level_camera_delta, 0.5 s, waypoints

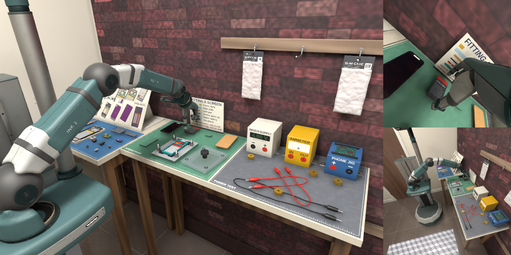R -22 487 1091, 0 100 1, 57 -1 82, 56, tips 15 -1 125, 15 95 126, 6 43 74. Base. Camera 533, -2 42 91, 100 4 0

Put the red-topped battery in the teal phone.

R502530501500500500501t500499500i500500500m500500500 B500500500
